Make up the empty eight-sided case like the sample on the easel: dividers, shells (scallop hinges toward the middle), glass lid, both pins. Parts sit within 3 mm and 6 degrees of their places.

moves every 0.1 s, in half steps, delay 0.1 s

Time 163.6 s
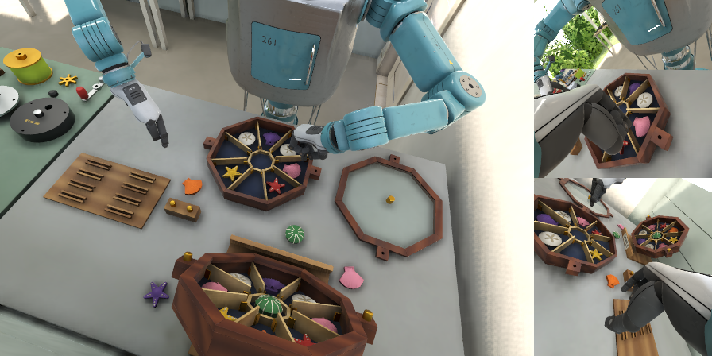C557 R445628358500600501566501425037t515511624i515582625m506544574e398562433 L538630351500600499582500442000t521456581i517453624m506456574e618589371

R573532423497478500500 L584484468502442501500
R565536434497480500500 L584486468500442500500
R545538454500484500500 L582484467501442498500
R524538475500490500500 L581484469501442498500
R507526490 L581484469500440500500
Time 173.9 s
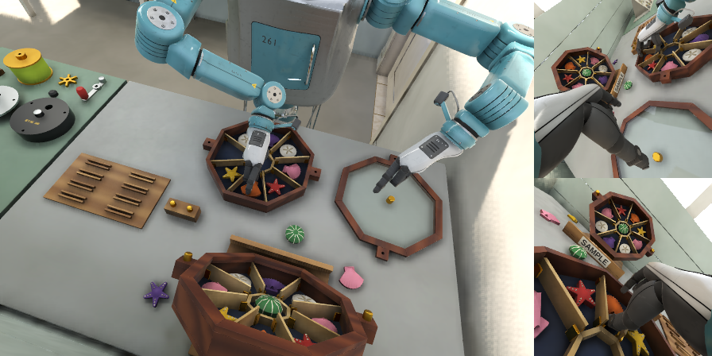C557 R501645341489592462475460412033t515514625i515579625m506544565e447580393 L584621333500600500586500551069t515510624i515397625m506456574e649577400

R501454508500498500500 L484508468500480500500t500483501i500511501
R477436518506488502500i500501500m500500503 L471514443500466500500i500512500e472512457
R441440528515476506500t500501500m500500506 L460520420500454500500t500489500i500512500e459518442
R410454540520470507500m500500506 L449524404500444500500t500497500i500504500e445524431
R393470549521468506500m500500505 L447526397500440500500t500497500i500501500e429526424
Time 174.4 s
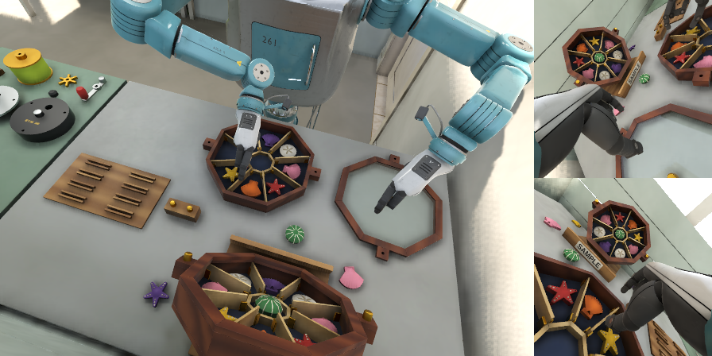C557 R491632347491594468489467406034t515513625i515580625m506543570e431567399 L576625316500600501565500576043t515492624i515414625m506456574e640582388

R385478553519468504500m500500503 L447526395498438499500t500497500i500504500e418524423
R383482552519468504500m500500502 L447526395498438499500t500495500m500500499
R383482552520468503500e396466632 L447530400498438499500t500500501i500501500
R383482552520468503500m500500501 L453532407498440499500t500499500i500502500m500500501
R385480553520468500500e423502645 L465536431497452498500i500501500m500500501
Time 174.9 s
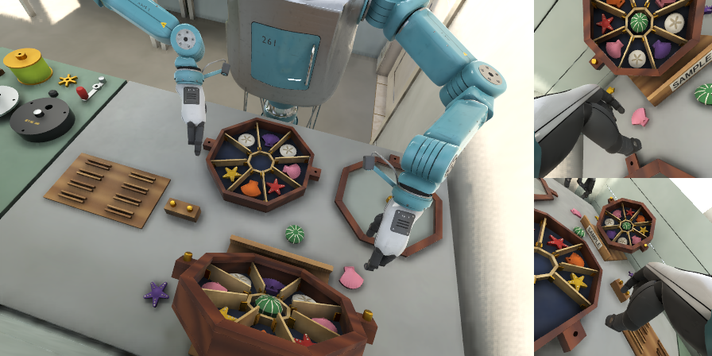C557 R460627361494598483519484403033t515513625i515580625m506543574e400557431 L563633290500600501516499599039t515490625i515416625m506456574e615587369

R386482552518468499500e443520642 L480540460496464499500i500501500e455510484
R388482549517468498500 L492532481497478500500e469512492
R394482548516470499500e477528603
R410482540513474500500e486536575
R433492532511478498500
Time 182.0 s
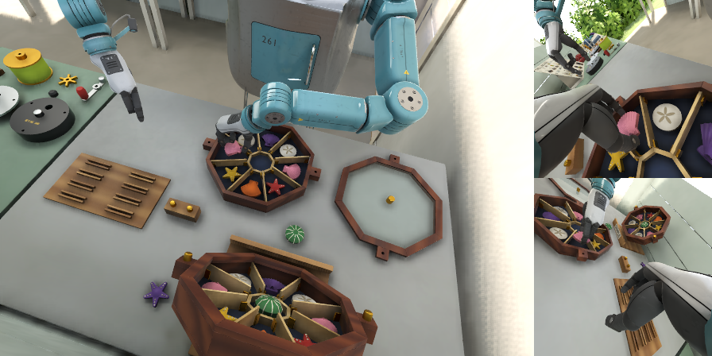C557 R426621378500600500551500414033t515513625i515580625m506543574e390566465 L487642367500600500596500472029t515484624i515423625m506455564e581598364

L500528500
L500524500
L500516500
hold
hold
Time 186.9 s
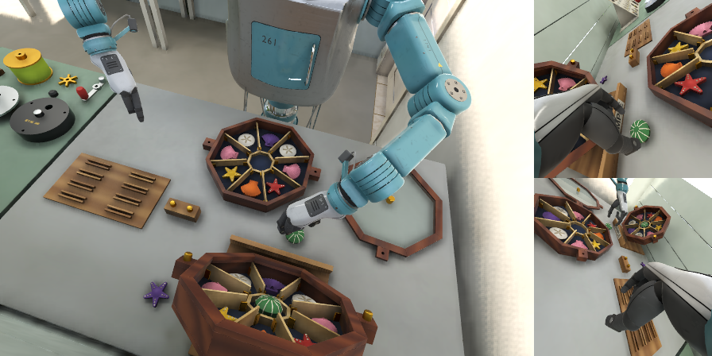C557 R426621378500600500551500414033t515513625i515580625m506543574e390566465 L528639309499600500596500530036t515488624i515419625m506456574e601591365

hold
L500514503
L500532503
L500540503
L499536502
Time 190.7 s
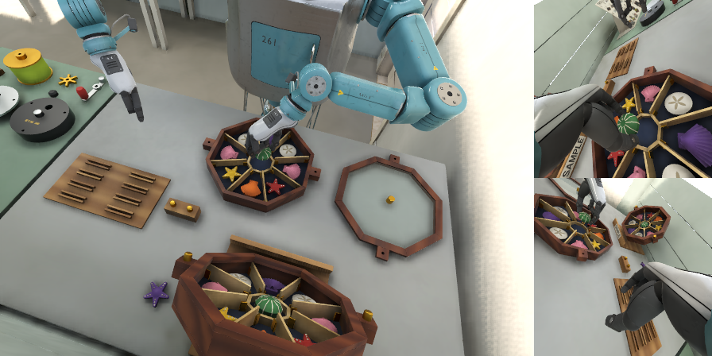C557 R426621378500600500551500414033t515513625i515580625m506543574e390566465 L507637361500600500588501548026t515482624i515426625m506456565e601595366

Le497498498
hold
hold
hold
L500500500
L500504500
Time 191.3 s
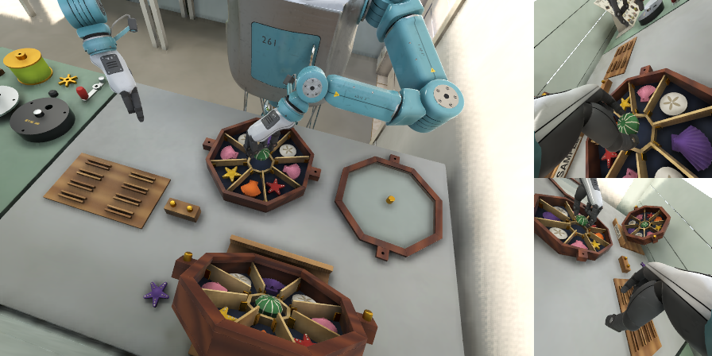C557 R426621378500600500551500414033t515513625i515580625m506543574e390566465 L506638362500600500588500548026t515482624i515426625m506456565e601595366

L500518500500498500500
L503532500
L502536501
L500532500
L500520500
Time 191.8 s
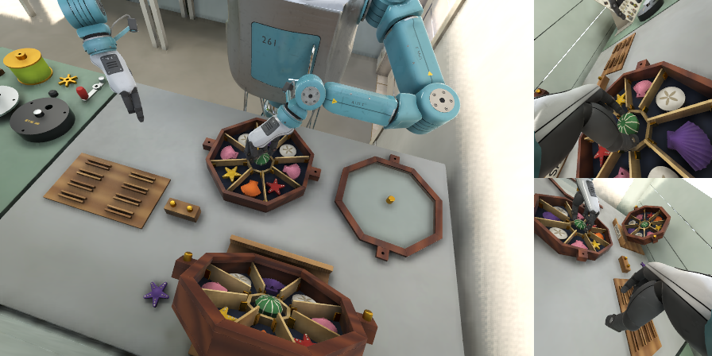C557 R426621378500600500551500414033t515513625i515580625m506543574e390566465 L506645362500600500587500549026t515482624i515426625m506456565e601599367

hold
hold
Lt500496500i500504500
L500502500498500499500t500499500i500501500
L500500500t500501500i500499500
L500500500500500500500t500502500i500499500
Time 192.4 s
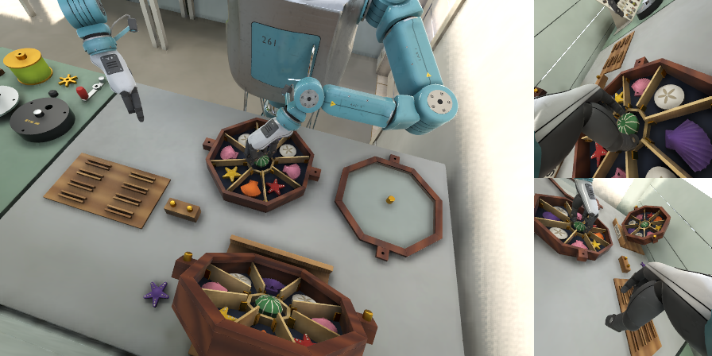C557 R426621378500600500551500414033t515513625i515580625m506543574e390566465 L506645362500600499587500549027t515482624i515425626m506456565e601599367

L500500500502500501500t500502500i500498500
Lt500503500i500497500
Lt500504500i500495500
Lt500504500i500495500
Lt500501500i500494500
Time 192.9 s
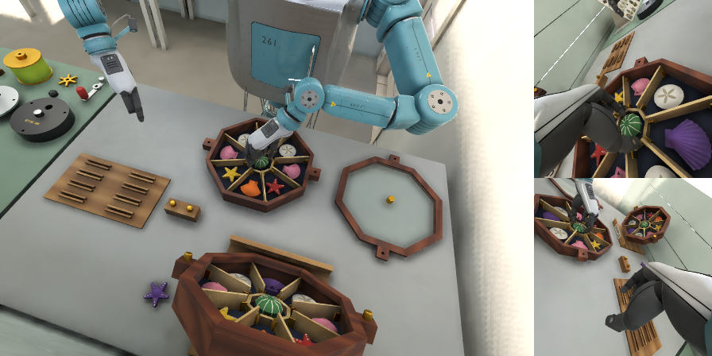C557 R426621378500600500551500414033t515513625i515580625m506543574e390566465 L507645362500600500587500549032t515487624i515423625m506456565e601599367

L500492500
L500472500
L498450499502492501500i500499500m500500504
L493442502505474506500i500501500m500500506
L483450510509458512500m500500506
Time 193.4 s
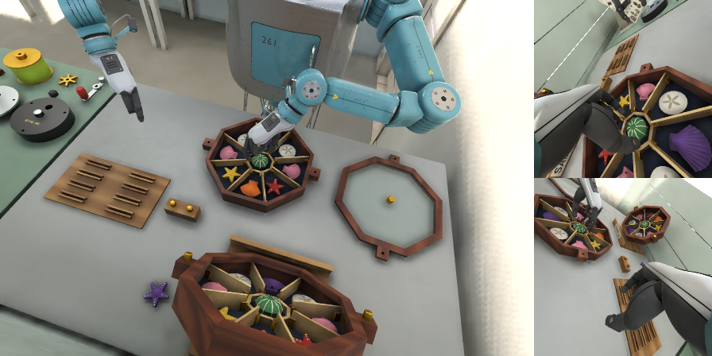C557 R426621378500600500551500414033t515513625i515580625m506543574e390566465 L506637362498600502583501556034t515487624i515418625m506457569e600596366

L464470518510448513500m500500505e448508493
L445490526512446511500i500501500
L438500529514446511500m500500502
L440502530514446511500
L442500531516446509500
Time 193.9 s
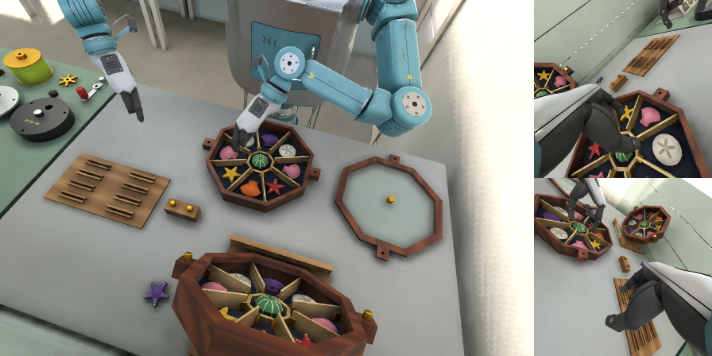C557 R426621378500600500551500414033t515513625i515580625m506543574e390566465 L492633369484598509547500588034t515487624i515420625m506457574e581602366

L443500529517450508500
L452500524515458506500e427510517
L464502518512468507500e447496510
L476500512508478503500e468488503
L487500508504488501500e481488498
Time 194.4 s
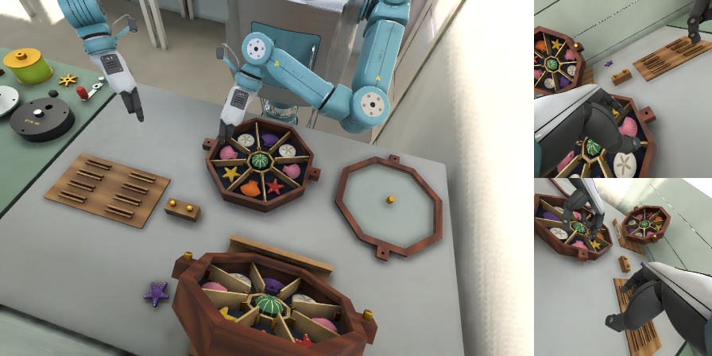C557 R426621378500600500551500414033t515513625i515580625m506543574e390566465 L480633375475596514514489598034t515487624i515420625m506457574e563604369

hold
hold
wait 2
Lt502499500i500499500
Lt521489500i501486499m499500510
Lt546467491i504469494m498483538
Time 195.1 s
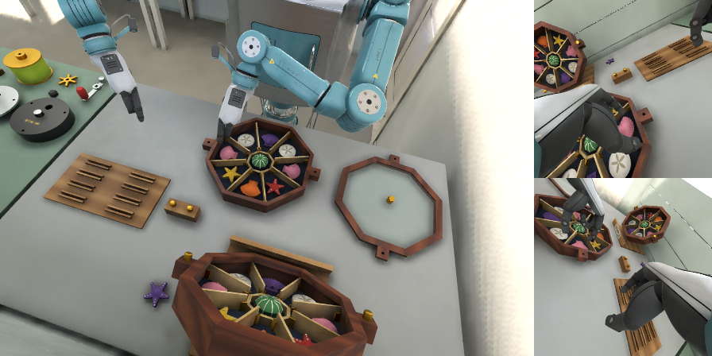C557 R426621378500600500551500414033t515513625i515580625m506543574e390566465 L480633375475596514513489599033t521485625i515416625m506457576e562603369

Lt552445474i509448479m497436550
Lt530432458i509452473m499402523
Lt497439457i508471480m500409488
Lt485462473i504490490
Lt495488489i501499499m501489492
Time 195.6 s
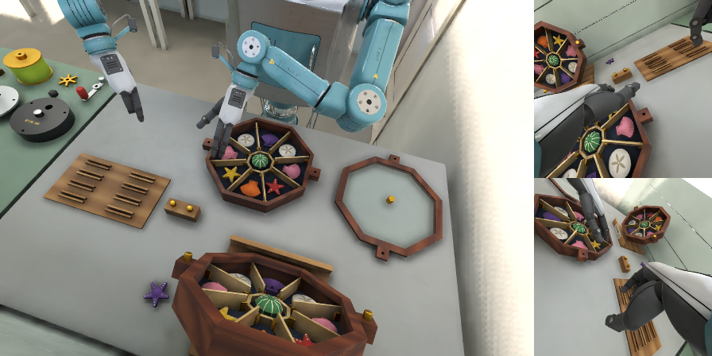C557 R426621378500600500551500414033t515513625i515580625m506543574e390566465 L480633375475596514513489599034t567407581i526359600m504356611e562603369

Lt499502502i496514513m500513510
Lt495518512i490545527m499558520
Lt483530514i491575526m500593493
Lt471540505i496575511m502585458
Lt468537494i500547500
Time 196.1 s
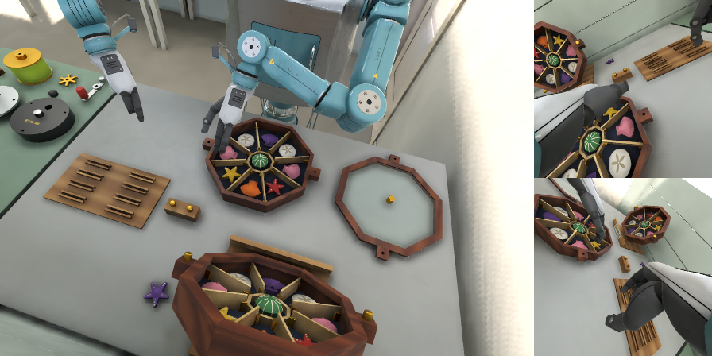C557 R426621378500600500551500414033t515513625i515580625m506543574e390566465 L480633375475596514513489599000t550421589i516416629m503431616e562603369

Lt477527492
Lt489514494i500506499m500503492
Lt494506498i500503499m500500495
L500504500500504500500t497503499
L500514500502514497500t498502499i500503499
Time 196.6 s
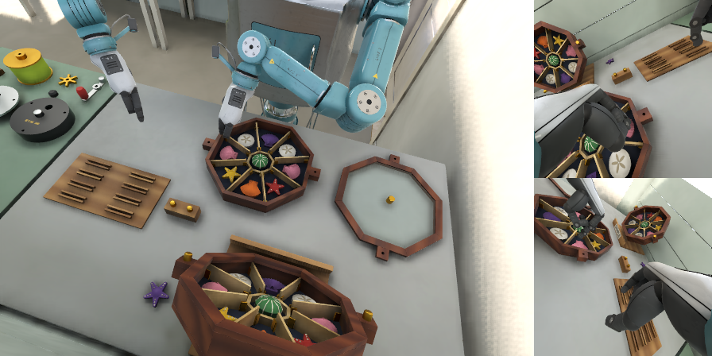C557 R426621378500600500551500414033t515513625i515580625m506543574e390566465 L480633375475596514513489598000t523455581i517450625m506457576e563603369

L500524500505526494500i500501500
L499532502508534493500
L500536503508534493500
L500536503505524496500
L500536500503514500500
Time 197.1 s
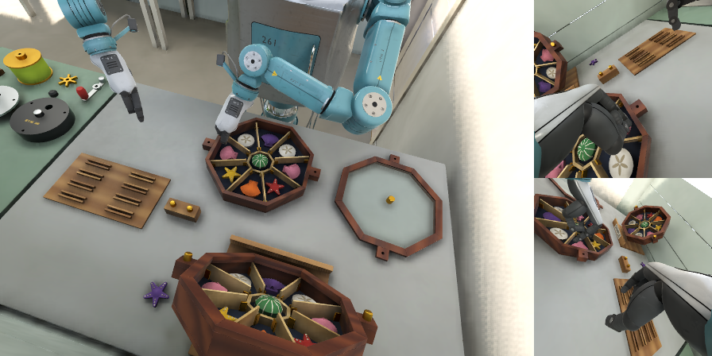C557 R426621378500600500551500414033t515513625i515580625m506543574e390566465 L480640376485596524536483592000t521456580i517452625m506456575e567605368

L500534500
L500528500
L500516500
L501508498
L504502498
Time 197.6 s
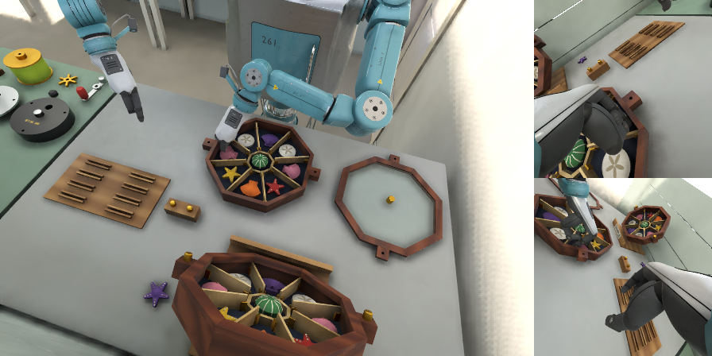C557 R426621378500600500551500414033t515513625i515580625m506543574e390566465 L480647376485596525540482590000t521456580i517452625m506456575e569607370

L506500499e504492495
L506500499
L504500498
hold
hold
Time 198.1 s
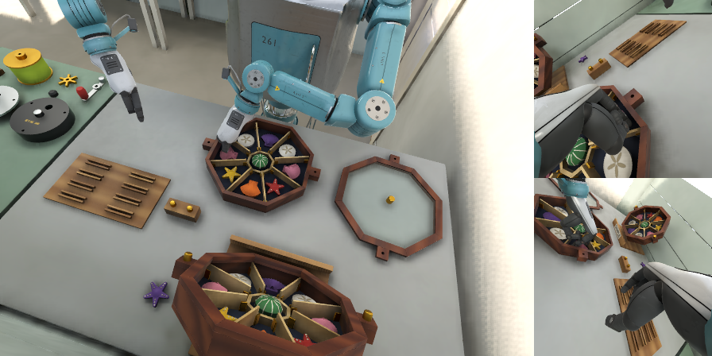C557 R426621378500600500551500414033t515513625i515580625m506543574e390566465 L482647375485596525540482590000t521456580i517452625m506456575e570607369

L495502496
L491504496
L495504496
hold
L504500498
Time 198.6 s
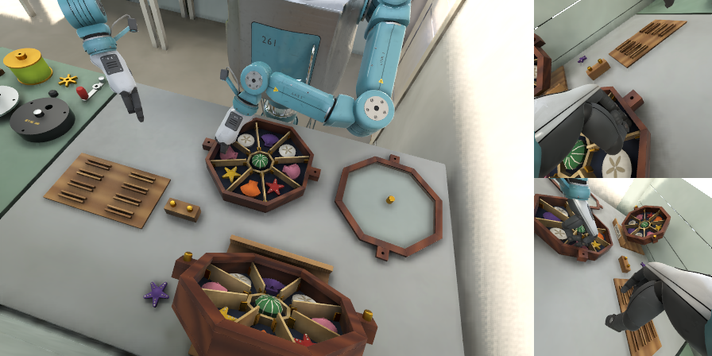C557 R426621378500600500551500414033t515513625i515580625m506543574e390566465 L481648375485596525540482590000t521456580i517452625m506456575e569607369

L504500498
L504500498
L504500498
hold
hold
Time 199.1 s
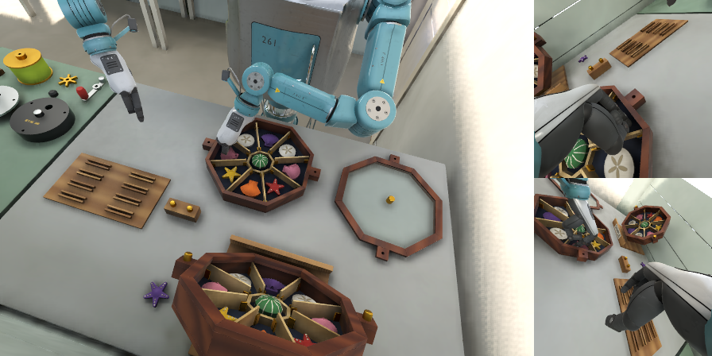C557 R426621378500600500551500414033t515513625i515580625m506543574e390566465 L482648374485596525540482590000t521456580i517452625m506456575e570607369

L499498502
L497492500
L497470500
L498450496498500499500
L491450476486498499500
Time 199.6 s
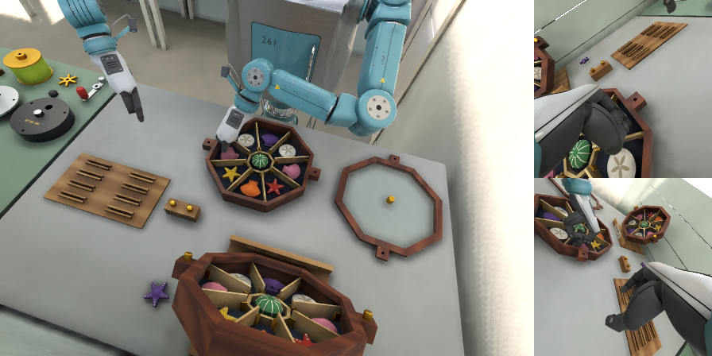C557 R426621378500600500551500414033t515513625i515580625m506543574e390566465 L481642374485596525540483590000t521456580i517452625m506456575e569604368

L482464454472498501500
L480482450470498500500
L484494461477498500500
L491500478487498500500
L499500492494500501500
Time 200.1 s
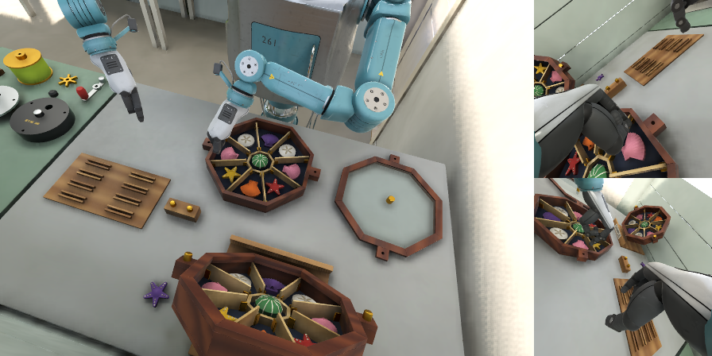C557 R426621378500600500551500414033t515513625i515580625m506543574e390566465 L477637363485599505538501592000t521456580i517452625m506456575e565600367

hold
L500500500
hold
L500500500499506502500
L502502501496516502500e518492493
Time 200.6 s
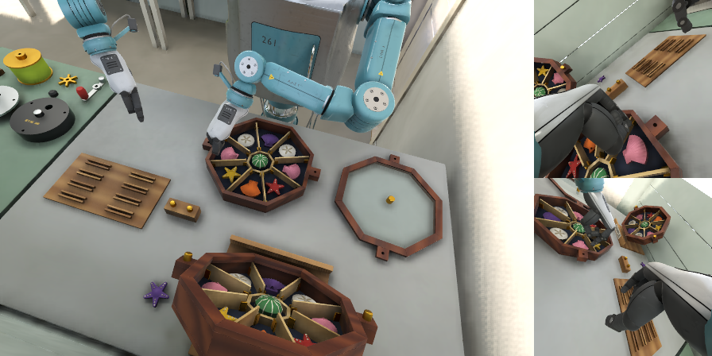C557 R426621378500600500551500414033t515513625i515580625m506543574e390566465 L477637363485599504540502592000t521456580i517452625m506456575e566600367

L503504500490530503500
L502504497485544506500
L502506497482552507500
L502506497481558506500
L502504497479558504500e546480489
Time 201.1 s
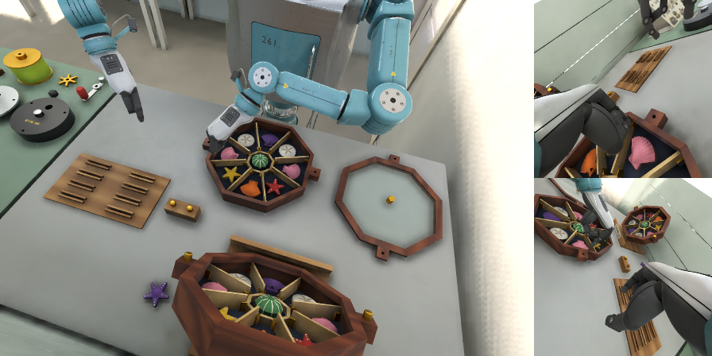C557 R426621378500600500551500414033t515513625i515580625m506543574e390566465 L478639362481598497575517563000t521456580i517452625m506456575e577598364

L502506497479558502500
L502506497479558502500
L504506495479558502500
L502508497480556500500
L502510497480554500500
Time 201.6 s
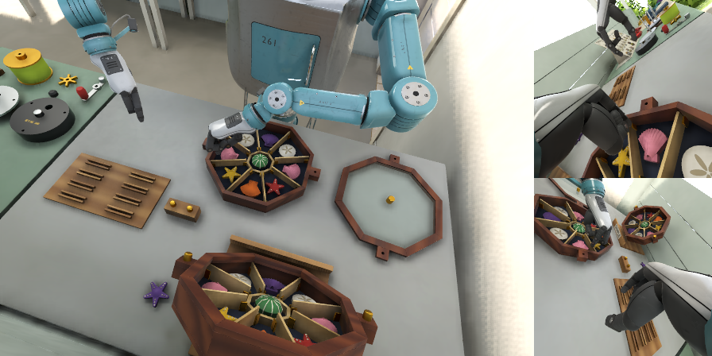C557 R426621378500600500551500414033t515513625i515580625m506543574e390566465 L478640361477597489595525518000t521456580i517452625m506456575e584590362

L501514496483544500500e496454492
L500520497488528499500e491470496
L500524500493514500500e491492498
L502528501
L500524500
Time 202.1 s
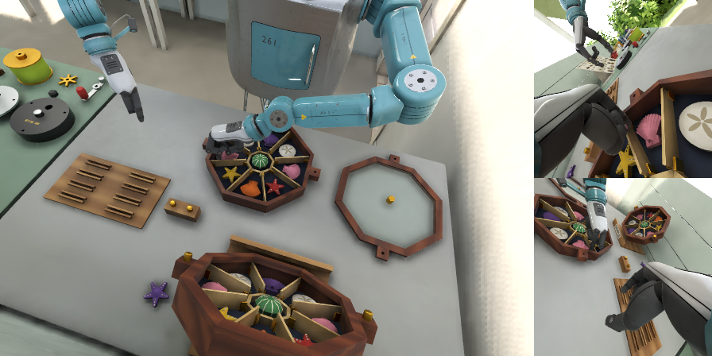C557 R426621378500600500551500414033t515513625i515580625m506543574e390566465 L478646360474595485597525493000t521456580i517452625m506456575e583585361

L500514500
L500504500
L503502502
L505502504
L505500504
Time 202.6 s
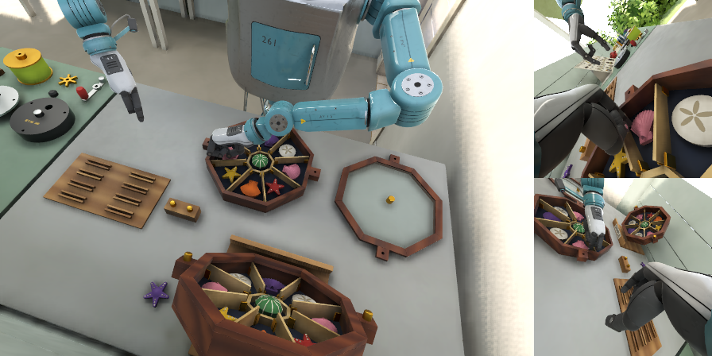C557 R426621378500600500551500414033t515513625i515580625m506543574e390566465 L479648361474595485597525494000t521456580i517452625m506456575e583587361

hold
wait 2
L500498500
L498494499
L498476499
L501460498501500498500
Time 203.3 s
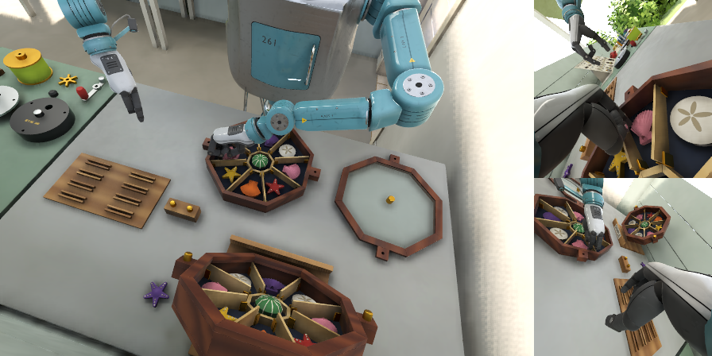C557 R426621378500600500551500414033t515513625i515580625m506543574e390566465 L479647361474596485597525494000t521456580i517452625m506456575e584585361

L515454486506500489500
L532460471511500478500
L542474461516500472500
L546490462517500470500
L536498472514500475500
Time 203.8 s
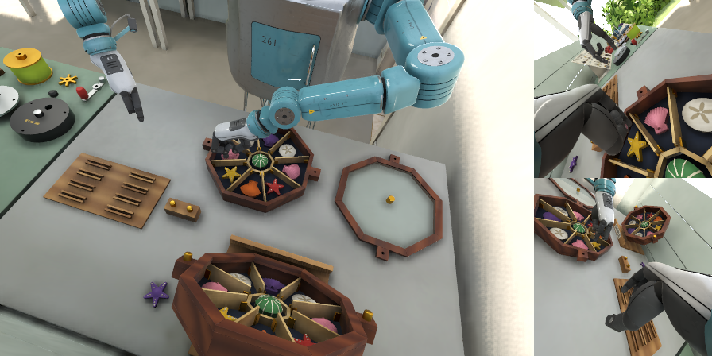C557 R426621378500600500551500414033t515513625i515580625m506543574e390566465 L486638355489599494599510495000t521456580i517452625m506456575e584569360

L524500481510500483500
L512500491
hold
hold
hold
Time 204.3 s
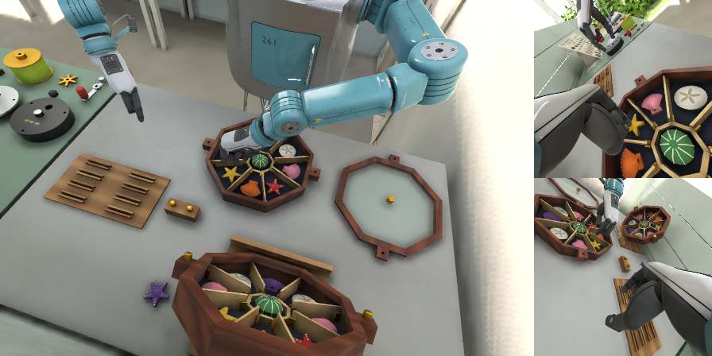C557 R426621378500600500551500414033t515513625i515580625m506543574e390566465 L491637352500600500600500496000t521456580i517452625m506456575e584570360

L500516503
L500532503
L500536500
L500530500
L500526500
